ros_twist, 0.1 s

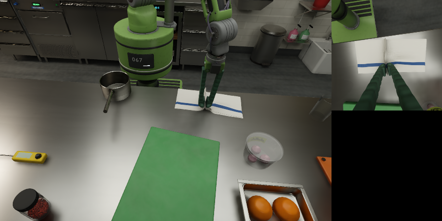R 487 341 38, -1 0 -100, 0 100 0, 4. Camera 1120 204 611, -70 -4 -71, -8 100 2

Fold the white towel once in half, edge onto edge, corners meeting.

twist: {linear: {x: 0.154, y: 0.012, z: -0.013}, angular: {x: 0.00, y: 0.00, z: 0.00}}
gripper: {position: 0.000}
